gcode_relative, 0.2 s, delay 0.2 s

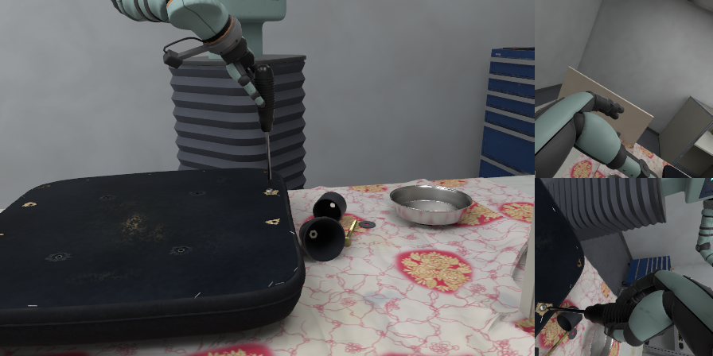R 459 -461 246, 44 23 -87, -46 89 1, 26, tips 12 20 104, 18 58 105, 4 59 104. L 576 72 576, -13 -95 -30, -99 12 3, 81, tips 13 10 103, 18 -89 104, 3 -89 105. Camera 983 -1083 354, -61 73 -29, 77 63 -4

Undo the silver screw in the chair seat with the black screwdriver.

T1 G91 G1 X0.6 Y2.6 Z2.2 A-0.2 B0.0 C-22.6 S11.5
T2 G91 G1 X-0.7 Y0.2 Z0.3
